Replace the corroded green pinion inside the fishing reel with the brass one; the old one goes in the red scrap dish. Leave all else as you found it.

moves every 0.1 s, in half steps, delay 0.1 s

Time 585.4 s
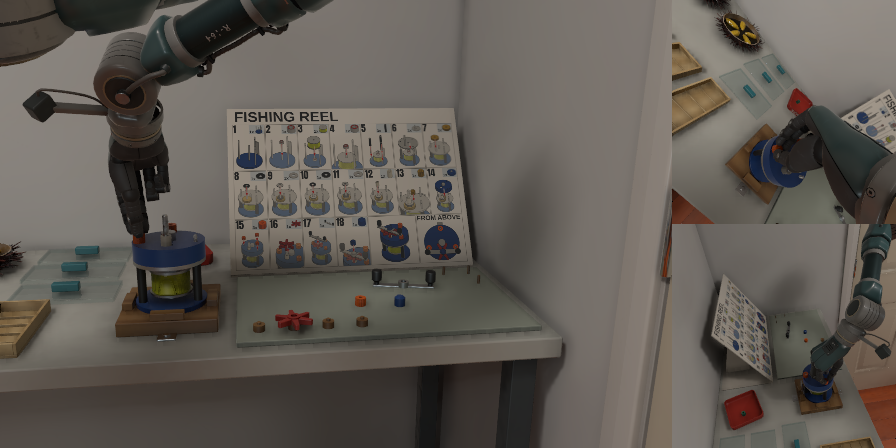C515 R436556459509600499462504592005t516536625i521557625m504556625r490540566l478539560e512473410

R499504497507580499500i501499501
R498504499510608497500
R497504501512624496500t500501499i501498500m500498499
R499504502512628496500i500498499e397512573
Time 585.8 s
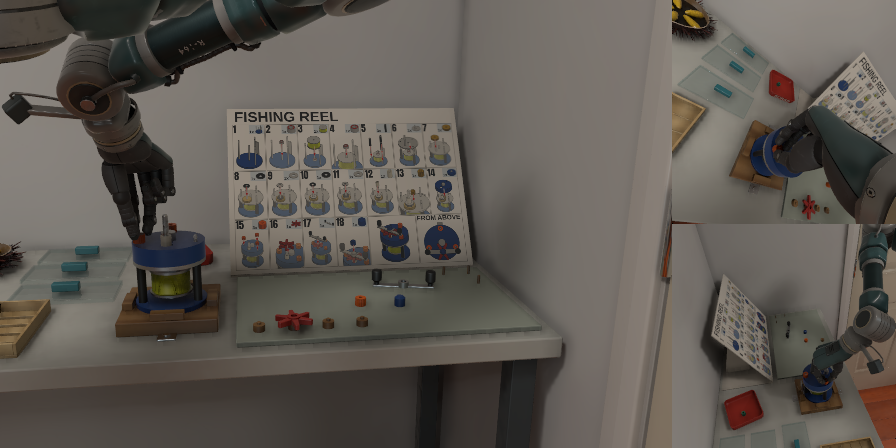C515 R436557460509600498519500598006t515536625i522557626m503556626r490540566l478539560e500478421

R500502500514628497500t501503499i499498499m501499499
R500502500513626494500t502505499i498498498e404508550
R501502498512626496500t502502500i499501500m500501501e404486539
R503500499512628496500t502504500m500501501e411470529
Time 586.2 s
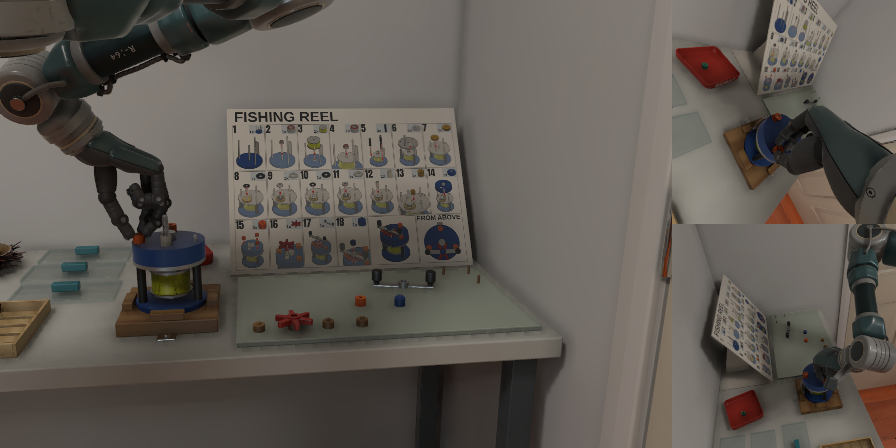C515 R436557460509600498588493547006t514535624i521556625m504555625r490540566l478539560e481478432

R503500499512628496500t502505500m500501501e430478519
R501502496512628496500t502507499
R501502496513628499500m500498499
R501504496513628499500t500505499m500495498
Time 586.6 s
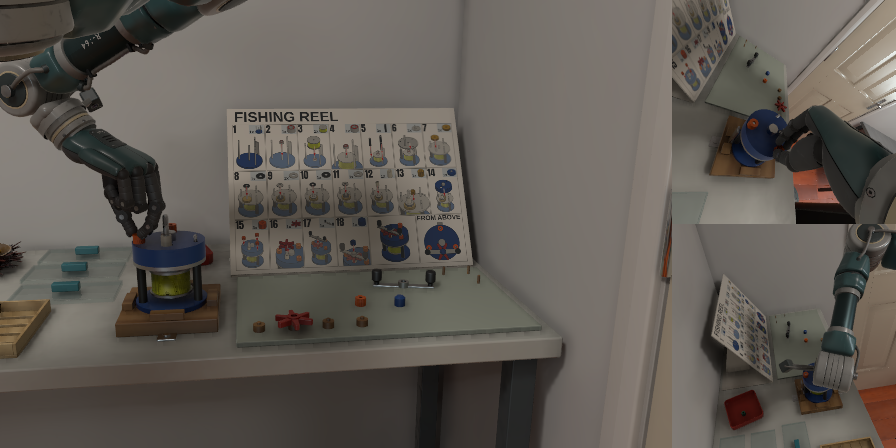C515 R437557460510600499592491462005t517537625i521557626m504558626r490540566l478539560e472478435

R502504494513626499500
R500502494513626499500e533522494
R500502496513628499500
R498504495513628499500
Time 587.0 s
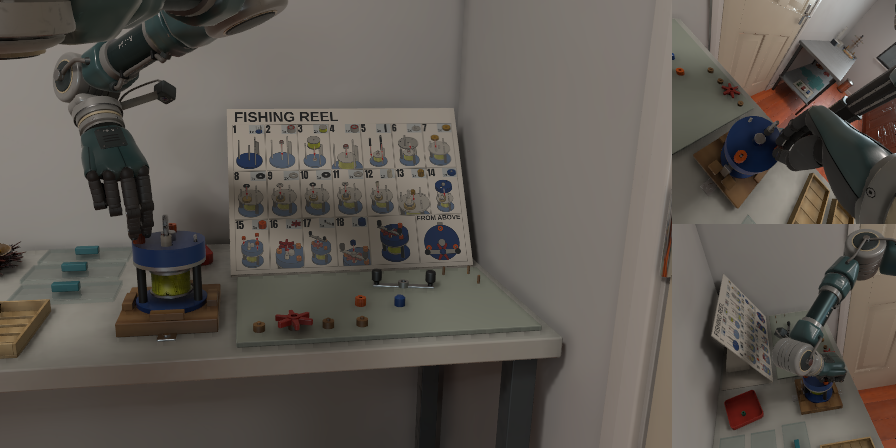C515 R437557460510600499530496405004t517538625i521557626m504557626r490540566l478539560e479482433

R498504495513628501500t497498499m500499500
R498504495513626501500t496497499i501499500m501498500
R497504497513626501500t496496498i501498499m501497499
R496502499513628499500t496498498m501495498
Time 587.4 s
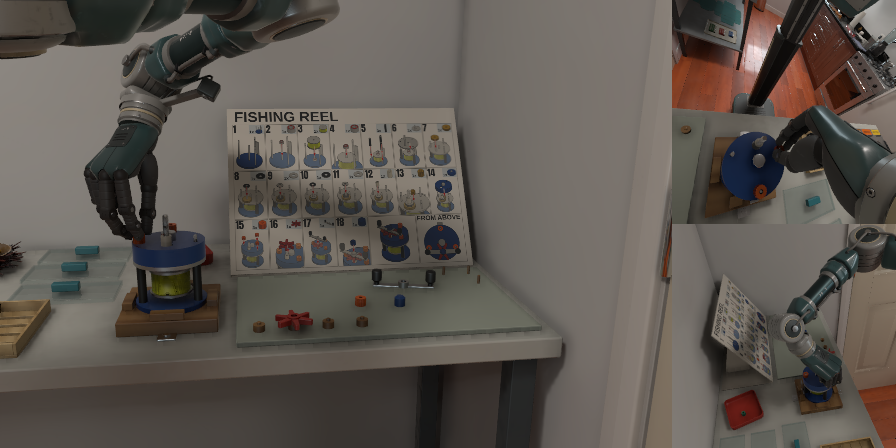C515 R437557459510599499446505416008t515535624i521557626m504558626r490540566l478539560e496483424

R498502499513628501500t498501499i500498499m500493497
R499500497513624501500t499504500i499499500m500493497
R499498497511610500500
R499498497511592500500e539472456
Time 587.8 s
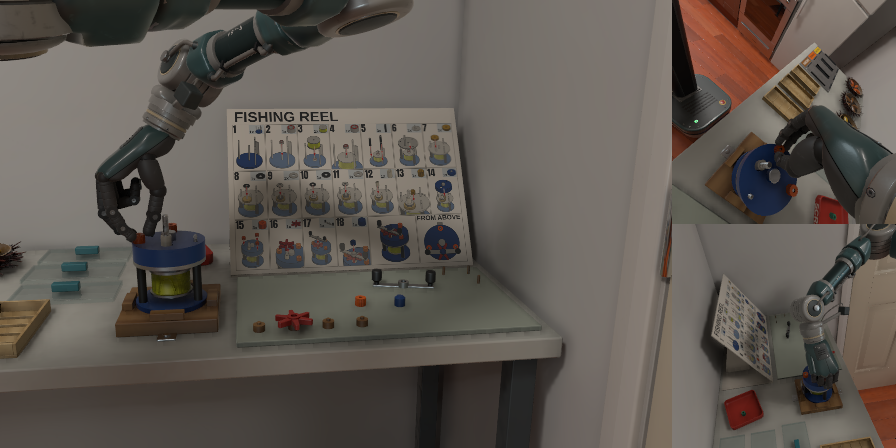C515 R437557459510599499401510487007t513534624i521557625m504556626r490540566l478539560e512480411

R499500497509580499500i499500500m500499499
R499500497506558500500
R499498497504532501500
R498490499502500501500i500498500m500496498
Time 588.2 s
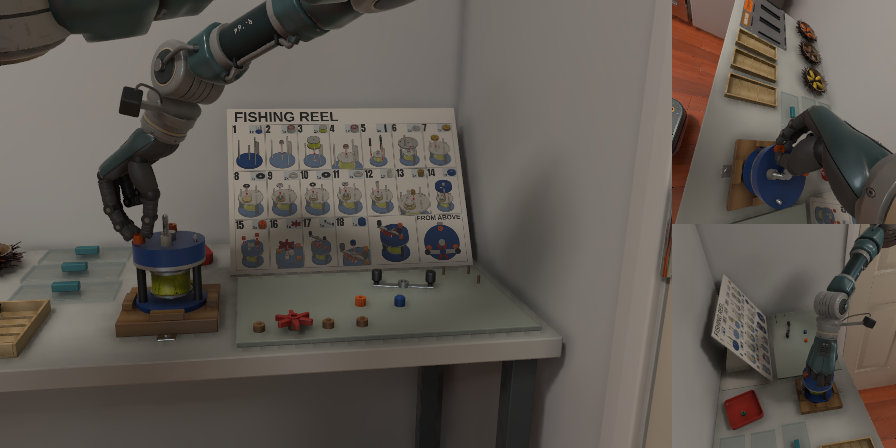C515 R437557459510600499407510535008t513535624i521558626m504557626r490540566l478539560e515476407

R498480499498476499500m500495497
R498482499496448500500i501496499m500493497
R500490496491424501500m500499500
R499498497491406501500i500501500m500502502
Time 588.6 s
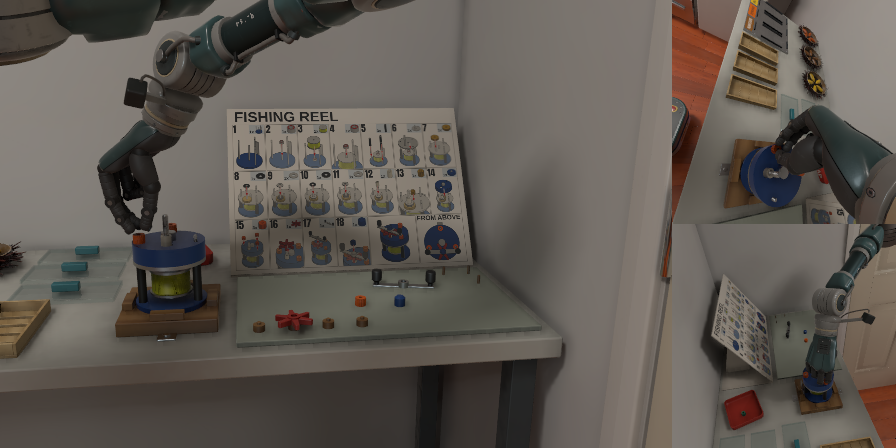C515 R437555459510600499401510513001t513537623i521555625m504552623r490540566l478539560e513478409

R498498499488392502500m500504502
R496498499488380502500
R496498499488372502500
R498498499488370502500
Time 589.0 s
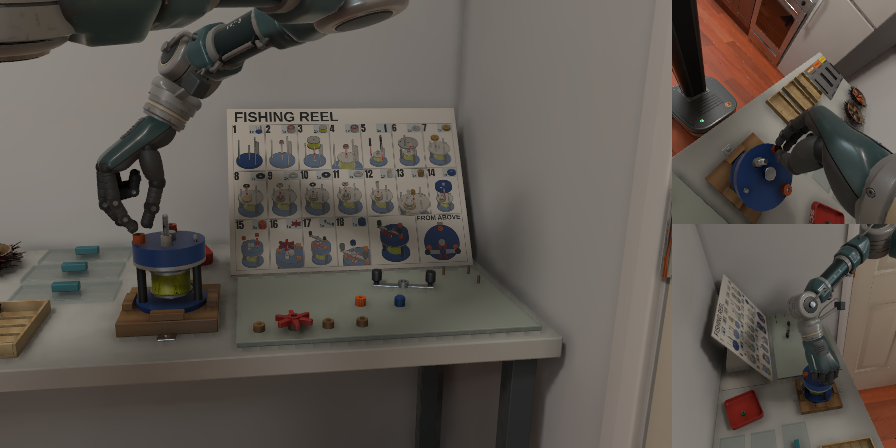C515 R437554459509600499420507440004t513537623i521557625m504556625r490540566l478539560e500482422

R500500500487372499500
R500498500487372499500e406500546
R500498500488372497500
R500498500490372498500e422472527
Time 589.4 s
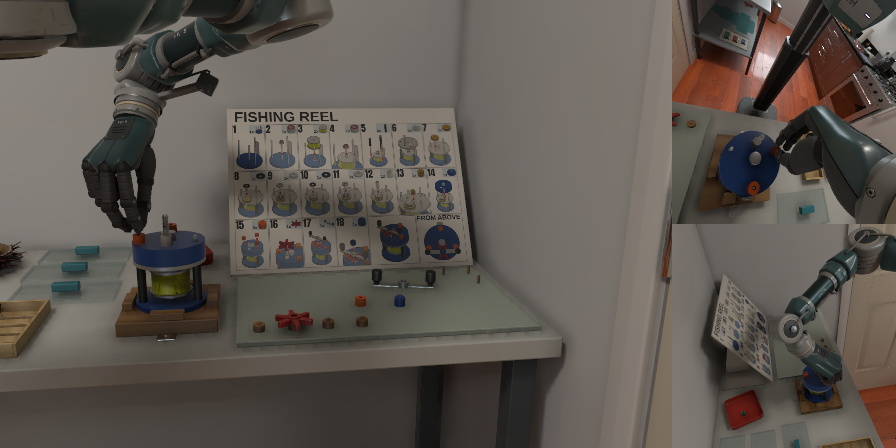C515 R437554459508600498497498400004t513537623i521557625m504556625r490540566l478539560e482483432

R500500500489372500500
R500498500489372500500e455466510
R498500499487372499500
R498498499489372500500
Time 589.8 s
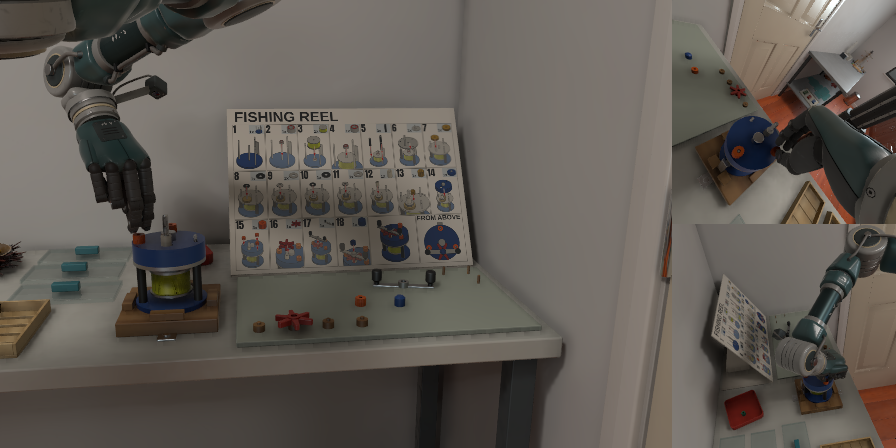C515 R437555460509600499576493436004t513537623i521557625m504556625r490540566l478539560e472476434

R498498499487372499500e505466493
R498498499487372499500
R497500497487372501500
R498500495487374501500e567480473
